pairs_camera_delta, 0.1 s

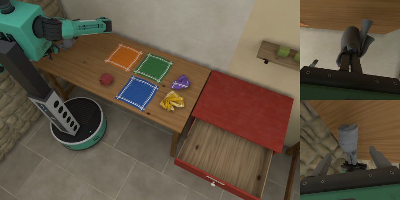R -726 -569 1989, -55 33 77, 59 80 8, 92. L -815 -514 2047, 57 -46 68, -78 -55 29, 5. Base. Camera 2385, -4 -52 -85

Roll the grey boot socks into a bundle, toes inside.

R: position x=-14 y=+5 z=+18 rotation rx=-2.9 ry=+0.4 rz=-1.4 | L: position x=+0 y=+0 z=+0 rotation rx=+0.1 ry=-0.1 rz=+0.1 grip=-4 | base forward=+0 left=+0 turn_left=+0.0
